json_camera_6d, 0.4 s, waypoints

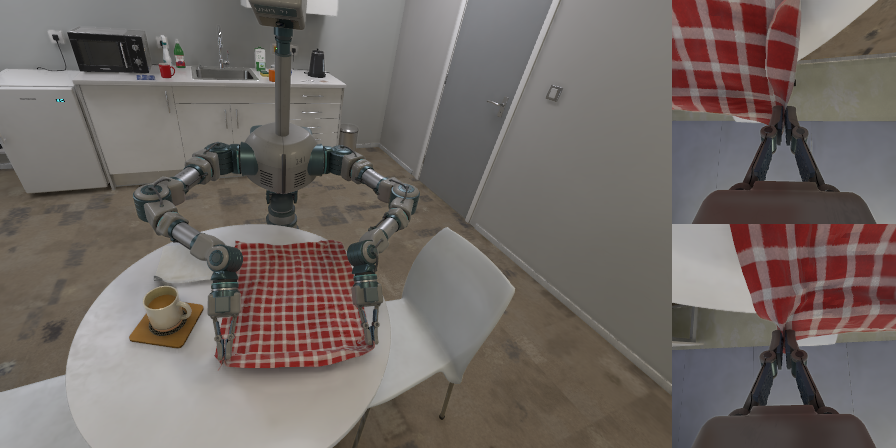R -259 299 746, 8 97 -23, 98 -3 20, 2. L 91 292 817, 8 97 -23, 98 -4 19, 3. Base. Camera 1562, 10 -81 -57
{"right": {"position": [-0.259, 0.299, 0.746], "rotation": [-0.188, 0.243, 0.952, 0.979, -0.028, 0.201], "gripper": 0.002}, "left": {"position": [0.091, 0.292, 0.817], "rotation": [-0.175, 0.241, 0.955, 0.981, -0.040, 0.190], "gripper": 0.003}, "base": [0.000, 0.000, 0.000]}

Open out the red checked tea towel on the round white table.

{"right": {"position": [-0.256, 0.392, 0.745], "rotation": [-0.191, 0.179, 0.965, 0.979, -0.032, 0.200], "gripper": 0.005}, "left": {"position": [0.093, 0.384, 0.815], "rotation": [-0.178, 0.172, 0.969, 0.981, -0.040, 0.187], "gripper": 0.005}, "base": [0.000, 0.000, 0.000]}
